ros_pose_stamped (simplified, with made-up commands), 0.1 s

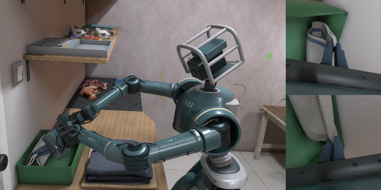R 732 -103 907, 84 0 -55, 55 0 84, 6. L 736 87 909, 83 -15 -54, 55 -1 84, 7. Base. Camera 390 1104 1516, -7 -95 -31, -100 5 6
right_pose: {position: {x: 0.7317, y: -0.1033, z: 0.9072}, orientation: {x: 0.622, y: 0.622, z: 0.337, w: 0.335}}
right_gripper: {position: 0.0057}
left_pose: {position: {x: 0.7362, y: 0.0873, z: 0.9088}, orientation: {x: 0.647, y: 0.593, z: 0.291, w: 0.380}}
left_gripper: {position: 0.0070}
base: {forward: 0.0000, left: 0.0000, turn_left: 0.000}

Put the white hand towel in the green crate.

right_pose: {position: {x: 0.7190, y: -0.1038, z: 0.9045}, orientation: {x: 0.627, y: 0.629, z: 0.324, w: 0.325}}
right_gripper: {position: 0.0046}
left_pose: {position: {x: 0.7237, y: 0.0882, z: 0.9051}, orientation: {x: 0.652, y: 0.599, z: 0.281, w: 0.371}}
left_gripper: {position: 0.0053}
base: {forward: 0.0001, left: 0.0001, turn_left: 0.000}
